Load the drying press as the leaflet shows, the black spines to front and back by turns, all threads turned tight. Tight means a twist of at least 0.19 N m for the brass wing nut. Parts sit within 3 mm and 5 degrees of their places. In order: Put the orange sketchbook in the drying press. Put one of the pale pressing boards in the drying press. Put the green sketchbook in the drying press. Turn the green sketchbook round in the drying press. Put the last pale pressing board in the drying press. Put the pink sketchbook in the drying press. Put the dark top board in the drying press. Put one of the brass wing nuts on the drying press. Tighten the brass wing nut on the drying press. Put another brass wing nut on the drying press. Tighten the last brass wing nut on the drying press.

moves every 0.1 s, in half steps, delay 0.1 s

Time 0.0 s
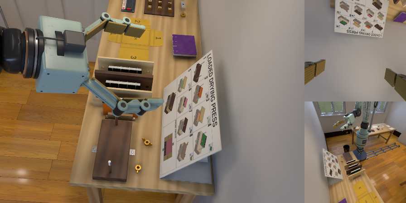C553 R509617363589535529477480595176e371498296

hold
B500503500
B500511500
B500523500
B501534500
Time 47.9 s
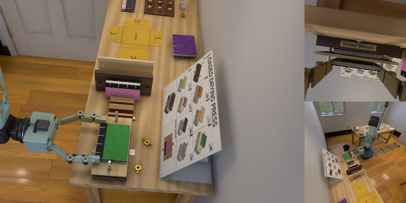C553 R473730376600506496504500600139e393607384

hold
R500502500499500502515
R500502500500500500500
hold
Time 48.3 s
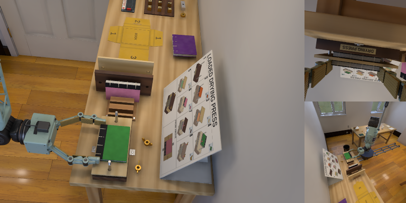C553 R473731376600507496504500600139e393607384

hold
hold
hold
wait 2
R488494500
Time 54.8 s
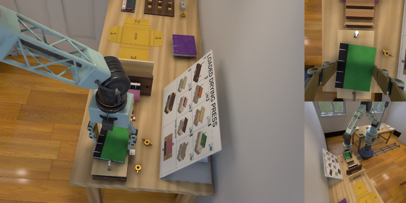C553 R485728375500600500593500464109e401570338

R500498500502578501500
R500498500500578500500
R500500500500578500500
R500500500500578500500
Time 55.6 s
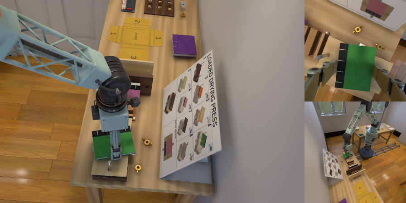C553 R485728375500600500508500400109e401570338

R500500500500580500500
R500500500500580500500
R500498500500578500500
R500498500500578500500
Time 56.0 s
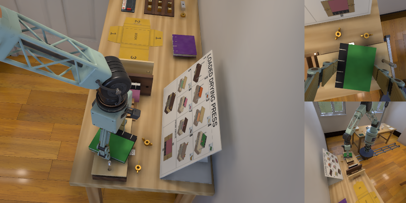C553 R485728375500600500450500413109e401570338

R500498500500580500500
R500500500500580500500
R500500500500578500500
R500498500500578500500
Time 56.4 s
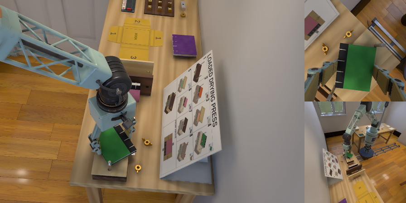C553 R485728375500600500410499457109e401570338

R500498500500580500500
R500498500501570498500
R500500500501540498500
hold
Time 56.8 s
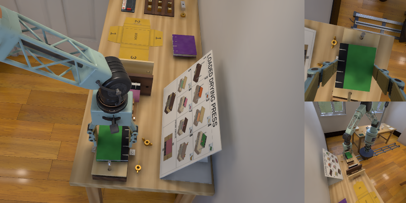C553 R485728375500600500400500503109e401570338

hold
R500498500499500502500
hold
hold
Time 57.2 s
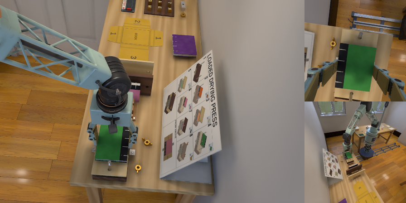C553 R486728375500600500400500504109e401570338

R499502502
R499506502
R500508500500502500500
R500506500
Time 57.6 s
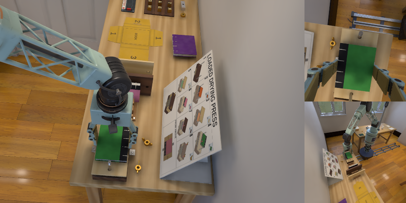C553 R485729376500600500400500504109e402571339

R502502501
R500502500500500500517
hold
hold
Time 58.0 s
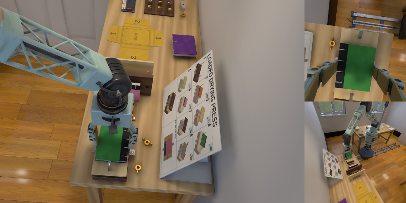C553 R485730376499600500400499505109e402571338

hold
hold
hold
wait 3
R502486501
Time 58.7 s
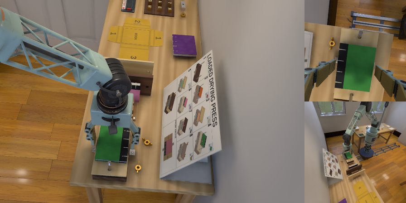C553 R485730376499600500400499505126e402571338

R501468503501500498500
R498448511507504497500
R494438520514510497500
R494442532520516494500
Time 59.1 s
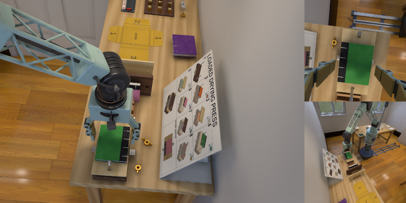C553 R485720378502600505400501508126e398564336

R493456541526520493495
R493470545529522492500
R495474546529524492484
R493476552529526492500
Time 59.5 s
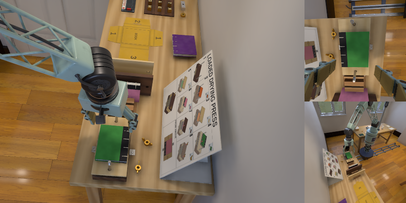C553 R484712387510597522403505525112e392555333

R493478557527528491485
R492480561525530490500
R492482568524530489483
R493482576521530489500
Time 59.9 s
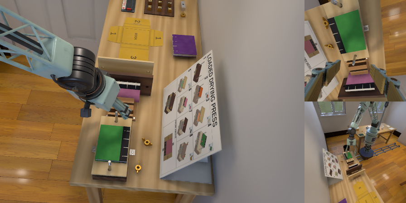C553 R482708400524591535412505547088e385549335

R491482582519530488484
R491482586516532486500
R491484589513534487484
R491486593511534486500
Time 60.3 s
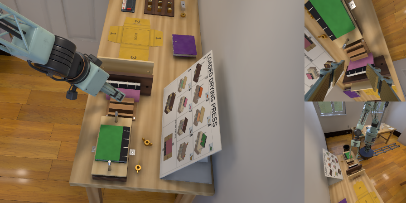C553 R480704418540584538426505567063e378547345

R492490592509534486484
R497490576506528490500
R500490559503522492500
R502492546502518494500
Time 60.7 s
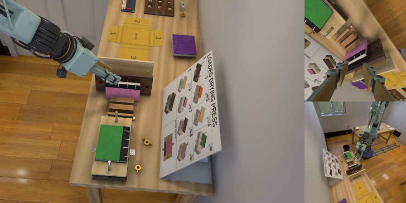C553 R479703435554578530444507582047e371549358

R498494548503518495488
R502496558504524493500
R501496569504532493492
R498500574504536493500
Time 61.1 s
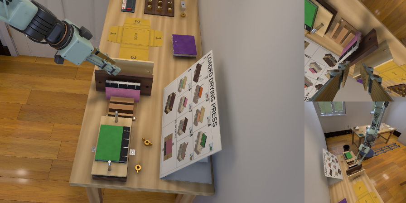C553 R479702445561576523458506591030e367554369

R500504568503538495500
R504506561505538496500
R505510555506538499500
R511514550506536502500
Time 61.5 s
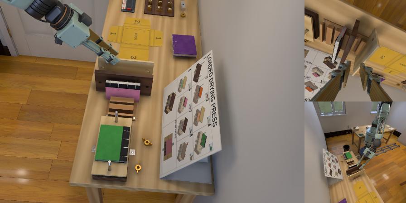C553 R479704458565575507485503599031e364565384

R513522546506532502500
R516526531504524500500
R513520520504514500500
R508510510
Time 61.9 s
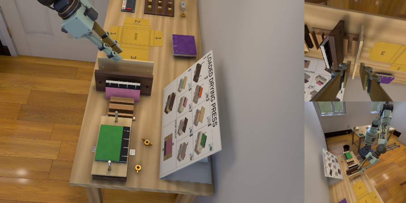C553 R482709466563577497505500600031e366578392

hold
hold
hold
hold
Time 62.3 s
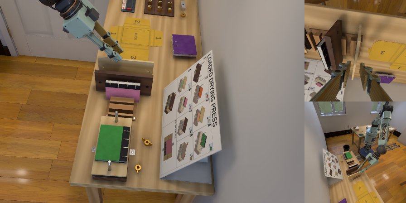C553 R482709466564577497504500600031e366578393

hold
hold
R503498499
hold
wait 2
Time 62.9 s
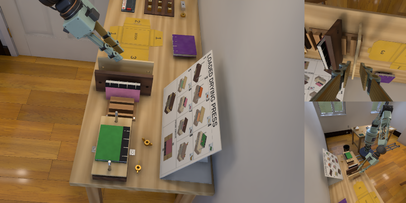C553 R482708466564577498504500600031e366578392

R509512501
R520524498
R530540498
R534540498
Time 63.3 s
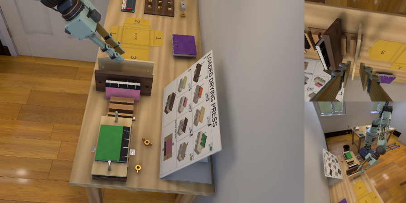C553 R485712466564577497505500600031e369582393

R529532499
R518520497
R507506500
hold
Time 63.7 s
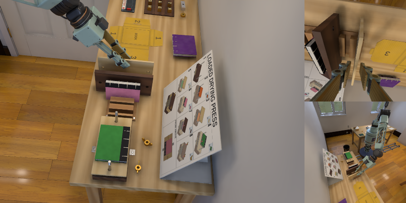C553 R490718466564577497504500600031e372587394

hold
hold
hold
R500500500500500500470
hold
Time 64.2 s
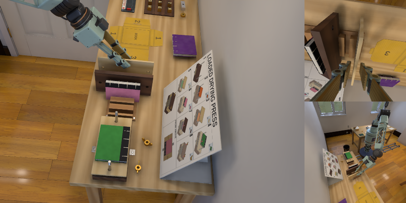C553 R490718466564577498504500600030e372587394

hold
hold
hold
hold
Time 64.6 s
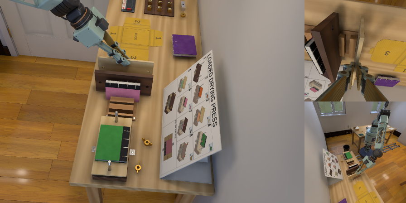C553 R490718466564577498504500600007e372587394

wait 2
R500484500
R501466498
R498432496498500499500
R498408492497498498500
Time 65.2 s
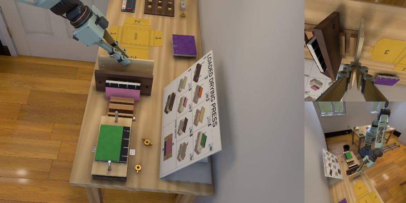C553 R490714465564577498504500600007e370583392

R496392483493494493500
R497392475489488491500
R494396465484484485500
R492400457480482483500
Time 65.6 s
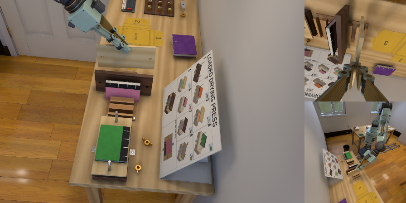C553 R489691461569572498497505600007e364567385

R492410452477480481500
R493418448475480480500
R490426444475480480500
R489434443475480480500
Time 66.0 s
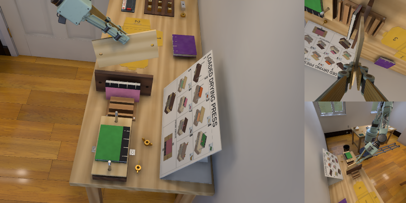C553 R487672451579561500482523596007e356551376

R489444439475480480500
R489452434475480480500
R489460431477478481500
R489470431477478481500
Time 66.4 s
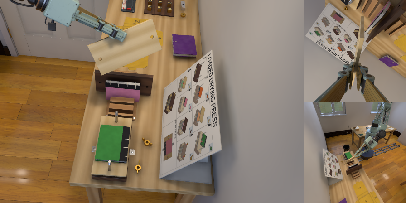C553 R485660437588548505472542586007e351540366

R488482429475480480500
R488494429475480480500
R488504429476480478500
R489514427477478481500
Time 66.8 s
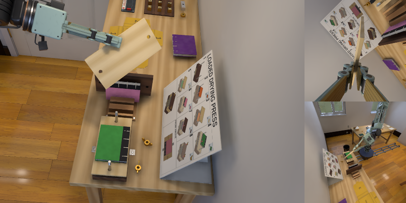C553 R482657422593535514466561571007e352535357

R488528429477478481500
R488536429475478480500
R489548431476478478500
R489556431478480479500
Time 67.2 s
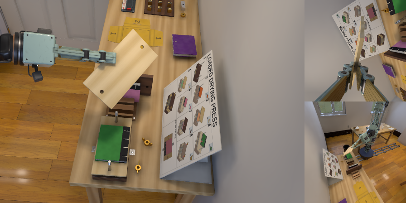C553 R479663407593524526465577553007e361537351

R489564434478478479500
R490572437476476478500
R491578440478476479500
R491582443478476479500
